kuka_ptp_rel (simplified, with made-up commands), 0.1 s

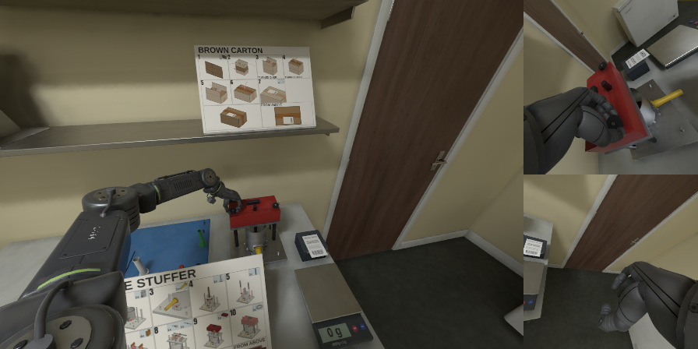R joints 128 68 -109 118 82 -74 52, 492 -271 508, 0 0 -100, 100 0 0, 17, tips 14 19 90, 14 60 91, 5 37 63, -9 34 55, -18 33 50. L joints 74 65 -90 65 116 -48 -49, 569 439 254, -3 2 -100, -81 58 4, 20, tips 17 -23 104, 20 -56 105, 5 -57 105, -9 -34 50, -18 -34 45. Torso joints 895. Base. Head 30 31. Camera 130 43 788, 74 43 -52, 50 -87 0

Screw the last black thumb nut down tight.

R: PTP_REL {A1 0.04, A2 0.05, A3 0.02, A4 0.02, A5 0.03, A6 -0.03, A7 -0.03}
R: GRIP(16.4)
L: PTP_REL {A1 0.63, A2 -0.68, A3 -1.03, A4 -1.37, A5 1.19, A6 -1.14, A7 -2.08}
L: GRIP(5.8)
L: SET_thumb({thumb_x -1.0, thumb_y -0.5, thumb_z -0.8})
